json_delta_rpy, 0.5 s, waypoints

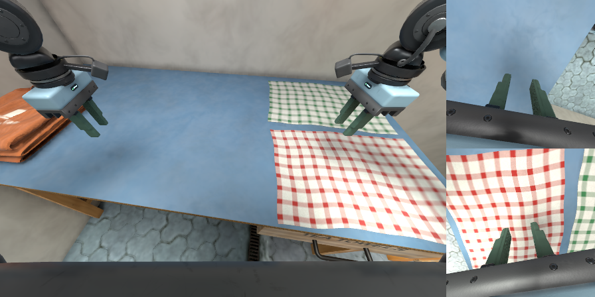R 502 -314 947, 0 1 -100, 100 0 0, 34. L 498 321 946, 0 1 -100, -100 -1 0, 33. Base. Head 0 52. Camera 218 0 1209, 62 0 -78, 0 -100 0

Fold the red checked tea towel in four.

{"right": {"position": {"x": -0.1, "y": -0.3, "z": -0.1}}, "left": {"position": {"x": -0.1, "y": -0.3, "z": 0.1}}, "base": {"forward": -2.0, "left": -6.1, "turn_left": -0.2}, "head": {"pan": -0.1, "tilt": -0.1}}
